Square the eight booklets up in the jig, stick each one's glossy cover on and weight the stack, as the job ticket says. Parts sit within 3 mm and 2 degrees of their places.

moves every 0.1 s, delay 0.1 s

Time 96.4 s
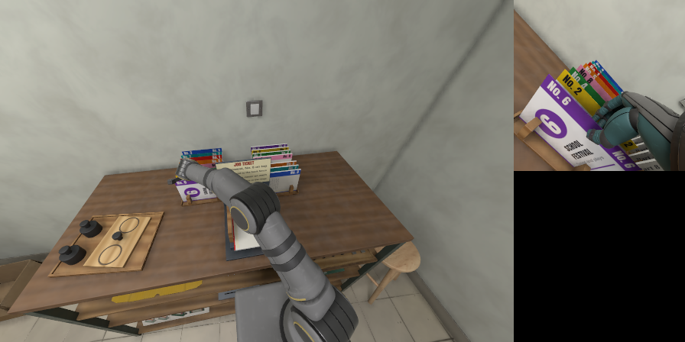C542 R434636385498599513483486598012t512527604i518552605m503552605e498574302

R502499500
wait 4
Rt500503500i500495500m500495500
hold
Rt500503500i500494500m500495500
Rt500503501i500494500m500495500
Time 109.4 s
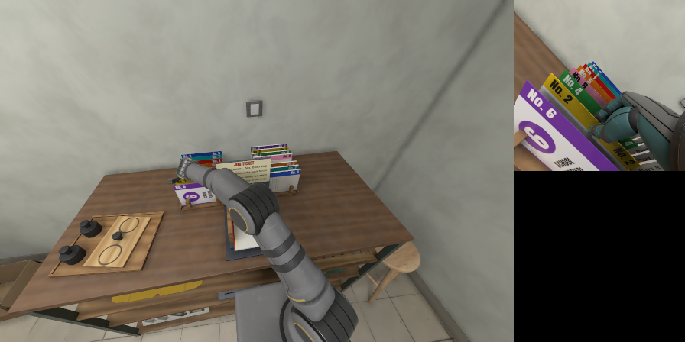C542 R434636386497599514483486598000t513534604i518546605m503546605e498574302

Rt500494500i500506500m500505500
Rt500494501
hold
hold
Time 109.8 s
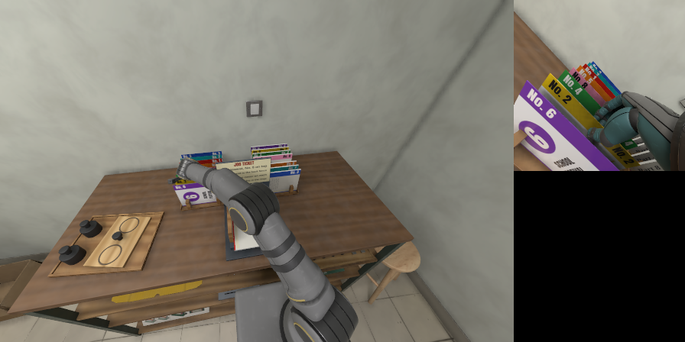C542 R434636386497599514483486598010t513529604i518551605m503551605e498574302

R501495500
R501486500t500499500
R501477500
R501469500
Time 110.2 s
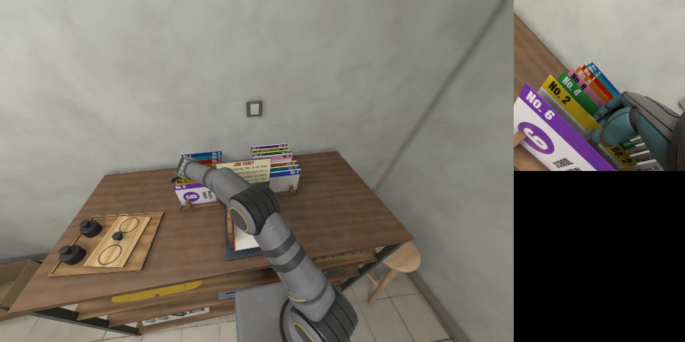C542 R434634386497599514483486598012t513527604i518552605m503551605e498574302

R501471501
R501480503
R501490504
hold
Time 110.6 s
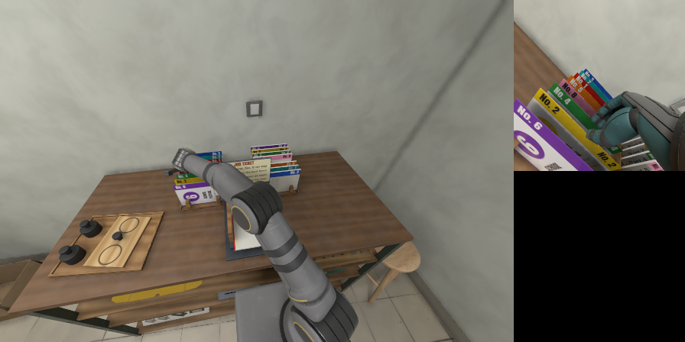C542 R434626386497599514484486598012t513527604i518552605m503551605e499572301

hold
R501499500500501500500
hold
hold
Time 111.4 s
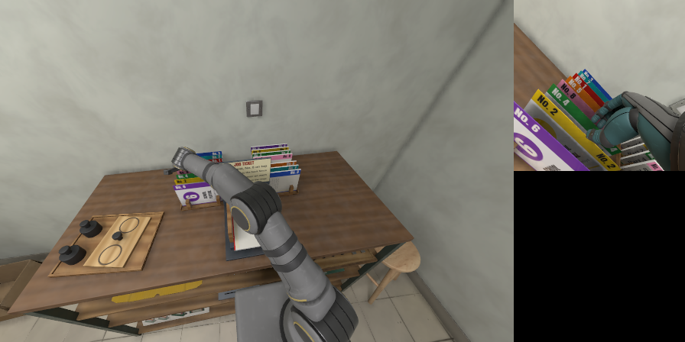C542 R433626387497599514484486598012t513527604i518552605m503551605e499573302

R501522500
R501521501
R502519500
R501513500
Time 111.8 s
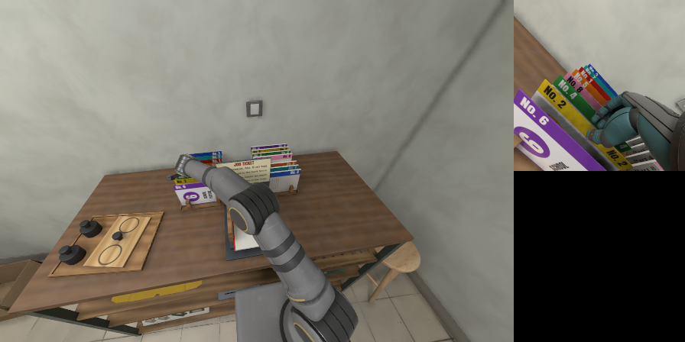C542 R433633387498599514484486598012t513527604i518552605m503551605e498574302

hold
R501502500
hold
hold
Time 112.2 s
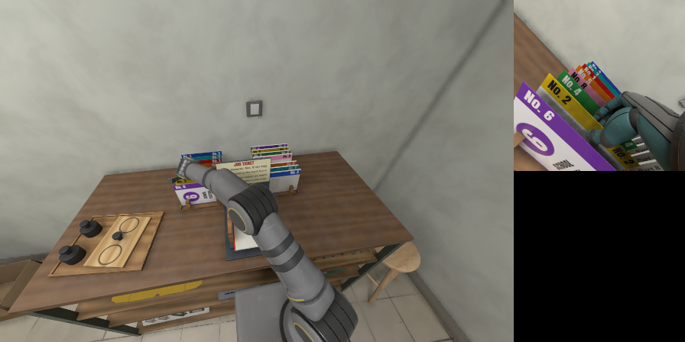C542 R433636387497599514484486598012t513527604i518552605m503551605e497575302

hold
Rt500505500i500495500m500496500
hold
Rt500505500i500495500m500496500
Rt500505500i500494500m500496500
Rt500504500i500495500m500496500
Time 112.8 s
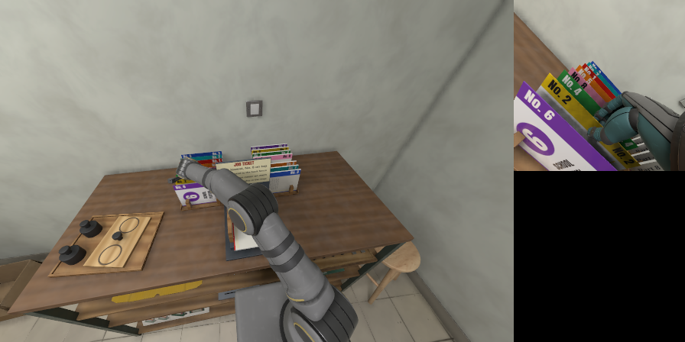C542 R434636386497599514484486598004t513531604i518547605m503548605e497575302

Rt500505500i500495499m500495500
R501499499t501507497i499494497m501498499
R502500496t503523489i498485492m501494496e504497500
R502500496t505535477i498477486m501490493
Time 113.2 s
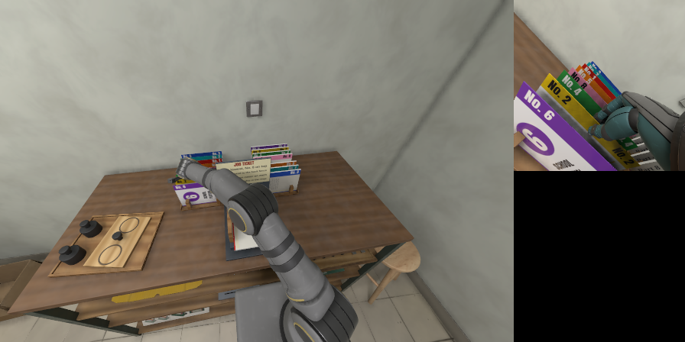C542 R434636386497599514484486598000t513533605i518543605m503544605e497575302

R502499498t506536475i497475485m501488493
R501499501i496474484
Rm502488493
hold
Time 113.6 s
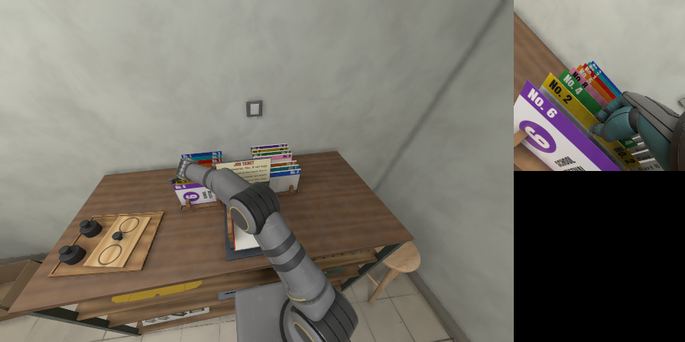C542 R434636386497599514484486598000t512537603i518543605m501544604e498574302

hold
hold
Rt502519491i498486494m500493497
Rt499500500i500499500m499500500
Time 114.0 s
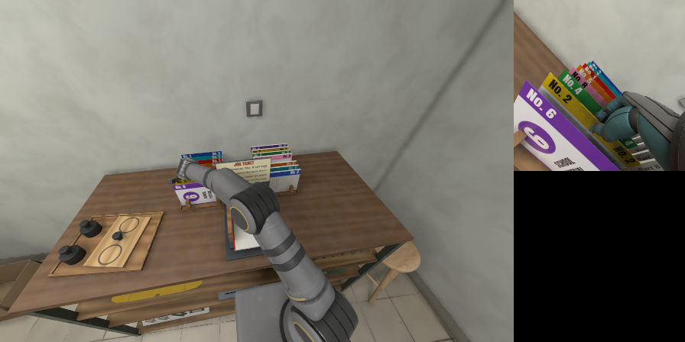C542 R434636386497599514484486598000t513537603i518543605m503544604e498574302

Rt500499500i499501500m500501500
Rt500499500i498502500m500502500
Rt500500499i500502499m500502499
Rt500499499i500503499m500503499
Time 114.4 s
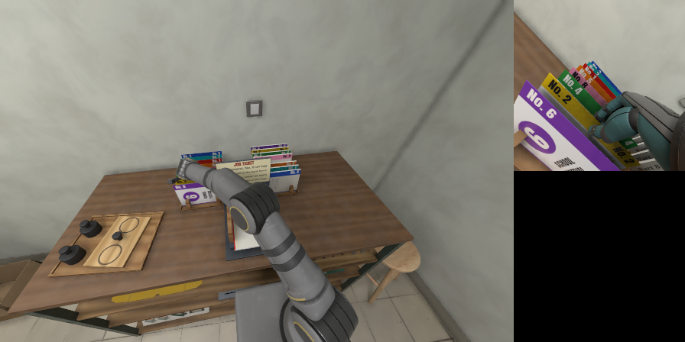C542 R434636386498599514484486598000t513533604i518545606m503546605e498574302

Rt500494499i500507499m500506500
Rt500493501i499507500
Rt500495501i499504501
Rm501501501
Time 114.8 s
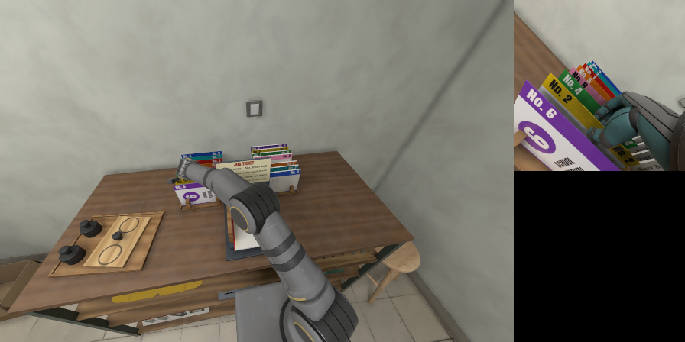C542 R434636386498599514484486598011t513528604i518552605m503551605e498574302

R501494500
R501485500
R501475500
R501468500
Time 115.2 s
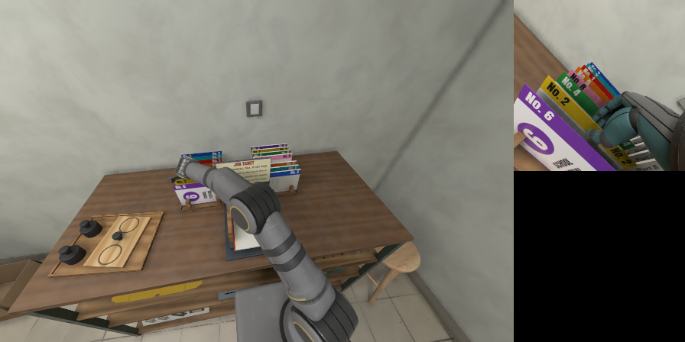C542 R434633386497599514484486598012t513527604i518552606m504552605e498574302

R502470497
R502478492
R504489486
R504497480
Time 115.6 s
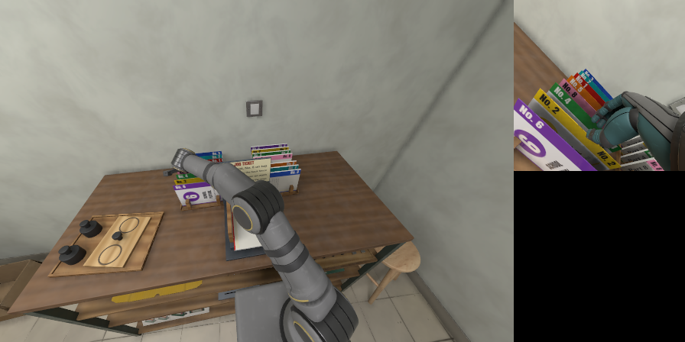C542 R434625384497599514484486598012t513527604i518552606m504552605e500572301

R505501481
R504501487
hold
hold
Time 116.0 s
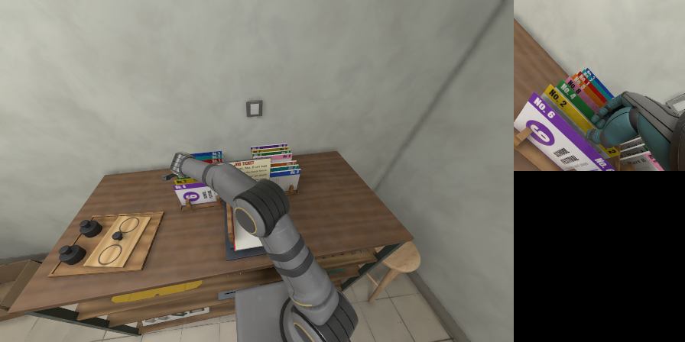C542 R435625379497599514484486598012t513527604i518552606m504552605e501567297

R501500499
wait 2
R501507500
R501515500
R501521500
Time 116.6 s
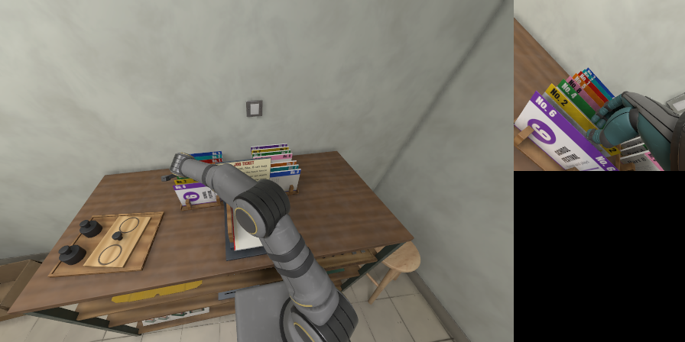C542 R435625379497599514484486598012t513527604i518552606m504552605e501567297

R501522500
R501521501
R501519501
R501512501
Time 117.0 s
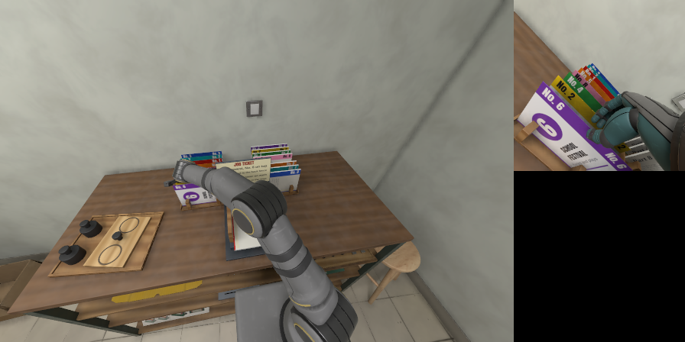C542 R435632379498599514484486598012t513527604i518552606m504552605e500568297

R501506500
hold
hold
R501500500
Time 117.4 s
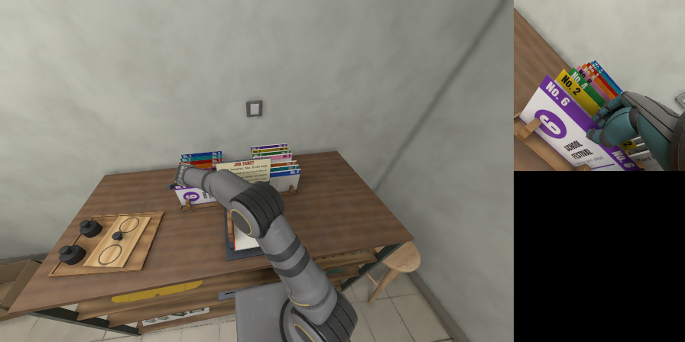C542 R435635379497599514484486598012t513527604i518552606m504552605e499569298

hold
Rt500502500i500496500m500497500
Rt500504501i500494500m500495500
Ri500493500m500495500
Rt500505500i500493500m500494500
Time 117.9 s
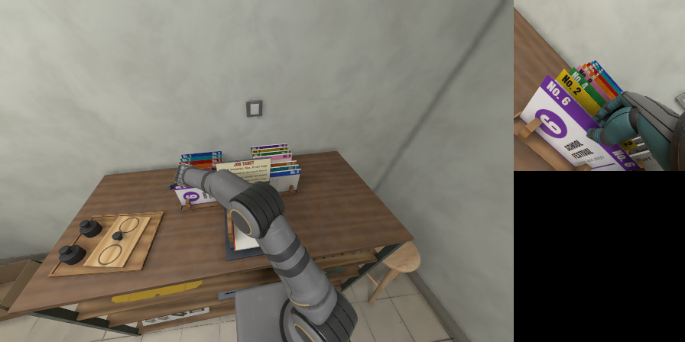C542 R435636379497599514484486598007t513529605i518548606m504549606e499569298

Rt500507499i500495499m500494499
R502500497t500505498i500495498m500499499
R502500495t502518493i499488495m500496497
R502499496t504531483i498479489m500491494
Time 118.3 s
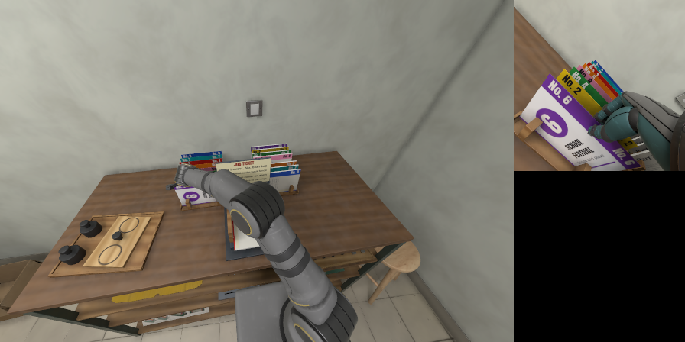C542 R435636378497599514484486598000t513533605i518543605m504545605e499569298

R501498500t506537475i497473483m501487492
hold
Rt506535476i497472483m502488493
hold
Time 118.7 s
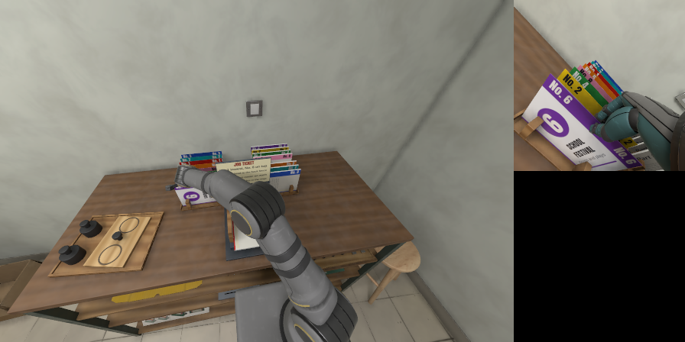C542 R435636378497599514484486598000t513536603i518543605m502544604e499568297

Rt506534477
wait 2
Rt502519491i498485493m499494497
Rt499500500i499500500m499500500
Rt500499500i500501500m500501500
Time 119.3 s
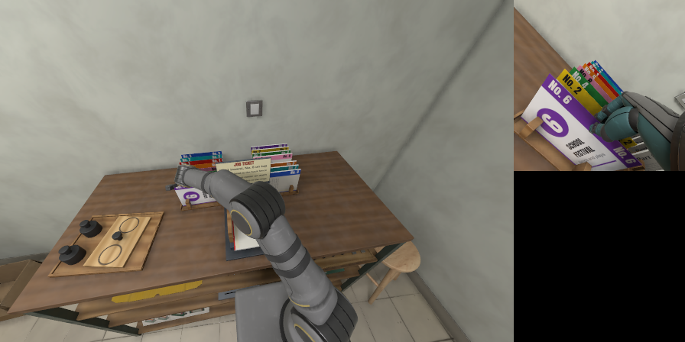C542 R435636378497599514484486598000t513536604i519543606m504544604e499568297

Rt500499500i500502500m501502500
Rt500499499i500502499m501502499
Rt500498500i500503500m501503500
Rt500494500i500508500m500506501
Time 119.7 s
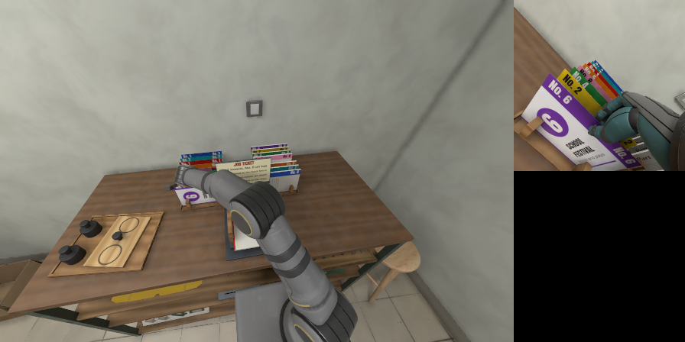C542 R435636378497599514484486598000t513533604i518546606m505546604e499568297

Ri500507500m499505501
Ri500504500
hold
R501495500
R501487500
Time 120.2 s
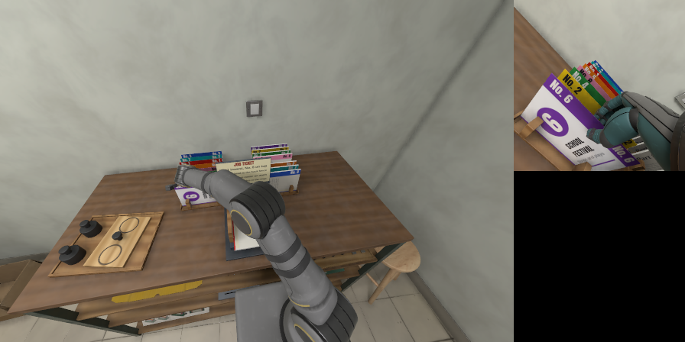C542 R435636378497599514484486598012t513528604i518552606m504552605e499568297

R501477500
R501470501
R501472501
R501480503
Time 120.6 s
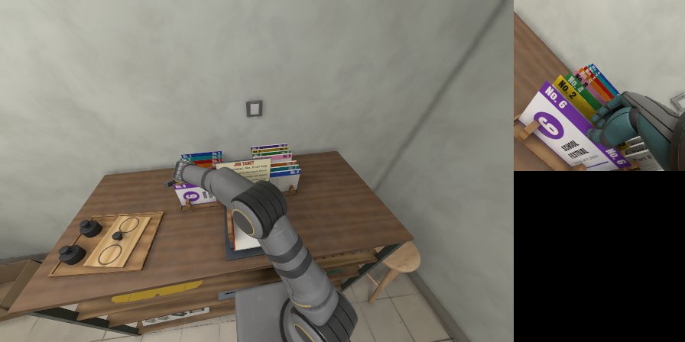C542 R435630378498599514484486598012t513527604i518552606m504552605e501567297

hold
hold
hold
hold
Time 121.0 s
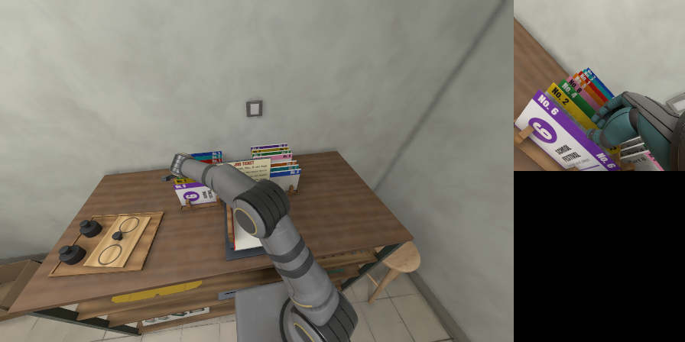C542 R435625379497599514484486598012t513527604i518552606m504552605e501567297

R501507501
R501514501500499499500
R501521501
R501522500
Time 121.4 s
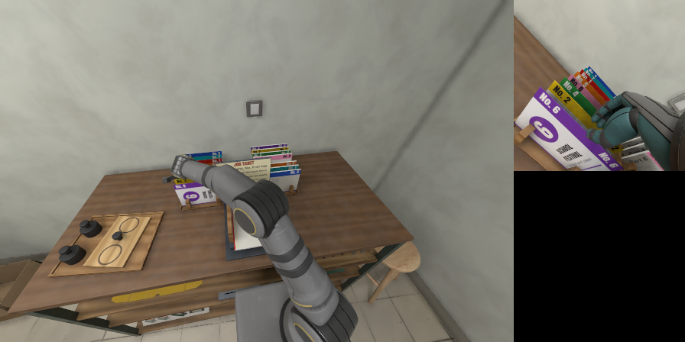C542 R435628379498599514484486598012t513527604i518552606m504552605e501567297

R501521500
R501519500
R501513500
hold
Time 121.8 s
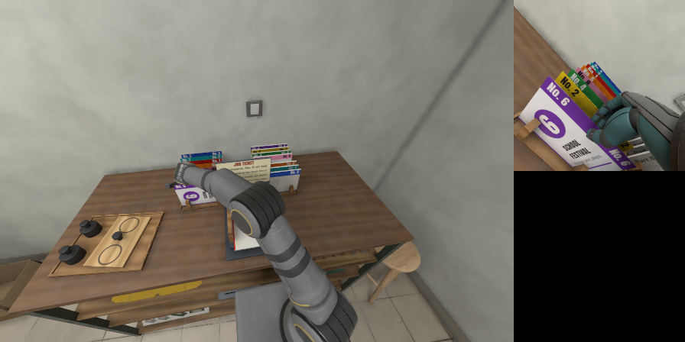C542 R435634379498599514483486598012t513527604i518552606m504552605e499569297

hold
hold
hold
Rt500501500i500496499m500498500
Rt500504500i500494499m500495500
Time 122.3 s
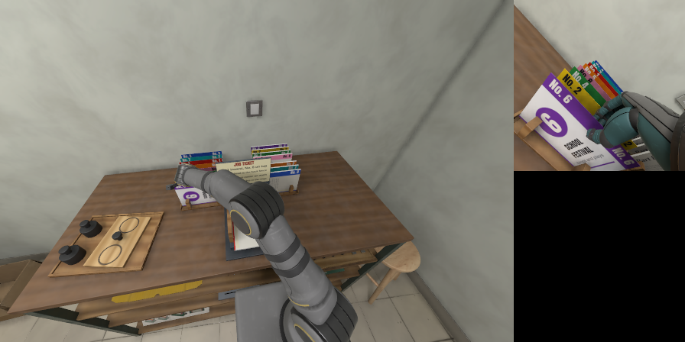C542 R435636379498599514483486598012t513527604i518552606m504552605e499569297

hold
Ri500496500m499495500
Rt500503500i500496500m499495500
Rt500503500i500496500m500495500
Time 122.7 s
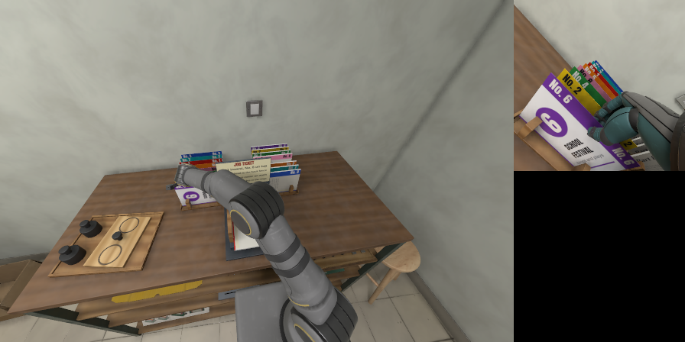C542 R435636379498599514483486598002t513531604i518546605m503546605e499569297

Rt500503500i500496500
Rt499500500i499499500m500499500
Rt501515494i499491496m500495497
Rt504529485i498482490m501490494
Rt506537476i498477485m501487492
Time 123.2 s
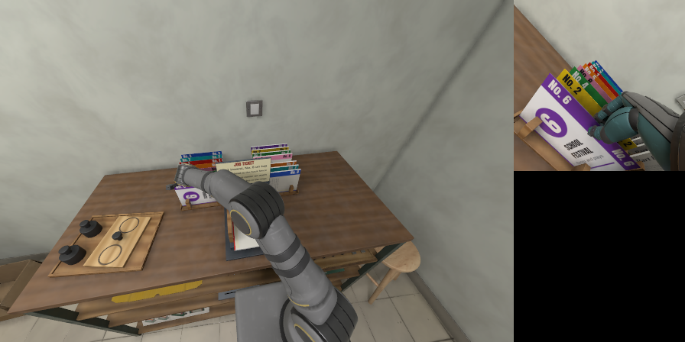C542 R435636379498599514483486598000t513533604i518543605m503543605e499569298

R502499498t506535477m500487492
R502499495i498476485m499486492
R502499496
R501499499
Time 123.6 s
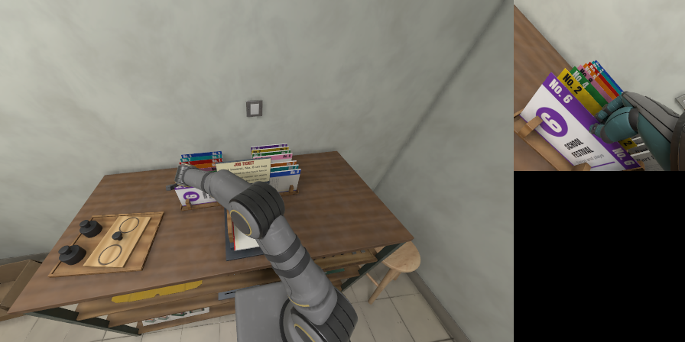C542 R435636378498599514483486598000t513535603i517542605m504543605e499569297

hold
R501499501
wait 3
Rt503519491i499487494m501493496
Rt500501500i500499500m500499500
Rt500499500i500501500m500501500
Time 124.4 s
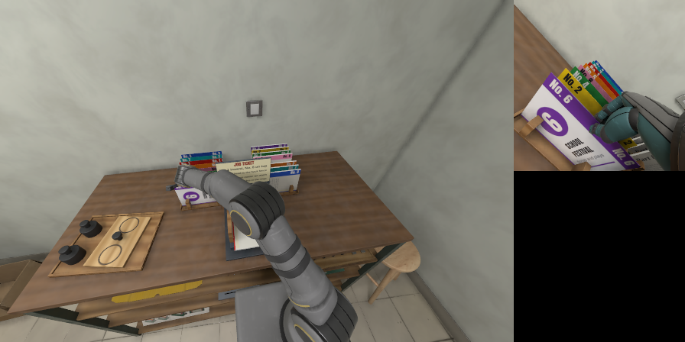C542 R435636378498599514483486598000t513535603i517542605m503543605e499568297

Rt500499500i500501500m500501500
Rt500499499i500502499m500502499
Rt500498499i500503499m500503499
Rt500494500i500507500m500508500
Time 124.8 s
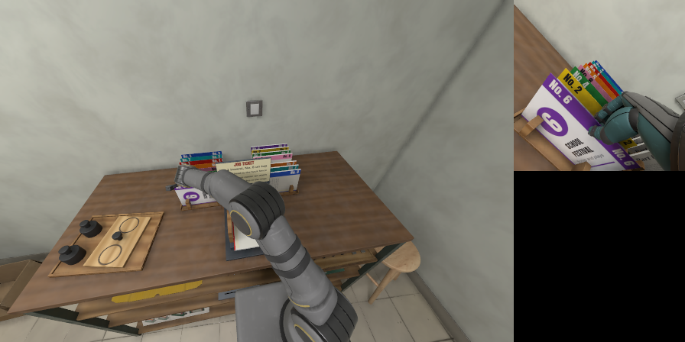C542 R435636378498599514483486598000t513532604i517544605m503545605e499568297

Rt500494501
Rt500496501m500504500
Rm500501500
R501494500
